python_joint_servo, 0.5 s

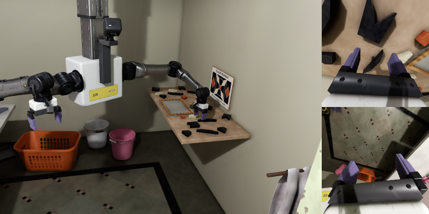R joints 153 84 -133 111 102 -106 27, 379 -492 1131, 0 0 -100, 0 -100 0, 94. L joints 84 78 -99 93 88 -74 -90, 455 546 883, 0 0 -100, -97 26 0, 71. Torso joints 302. Base. Camera 1373 -891 1636, -62 69 -39, 73 69 6
right.servo_j([2.664, 1.465, -2.317, 1.941, 1.789, -1.856, 0.464])
right.gripper.move(0.094)
left.servo_j([1.460, 1.370, -1.735, 1.623, 1.528, -1.297, -1.569])
left.gripper.move(0.071)
torso.move(0.302)
base.move(0.000, 0.000, 0.000)

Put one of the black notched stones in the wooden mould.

left.servo_j([1.420, 1.319, -1.731, 1.724, 1.485, -1.273, -1.663])
